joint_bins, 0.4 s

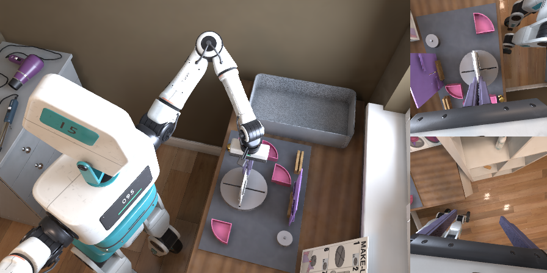R joints -24 130 36 99 -53 89 -151, 419 -335 356, 0 0 -100, 0 -100 0, 128. L joints -3 121 -12 127 -72 61 -40, 318 395 176, 0 0 -100, -94 -35 0, 4. Torso joints 396. Base. Camera 612 -233 1418, -34 44 -83, 81 58 -2

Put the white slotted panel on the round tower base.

128 128 128 128 128 128 128 255 120 125 128 128 120 123 131 0 128 128 128 128
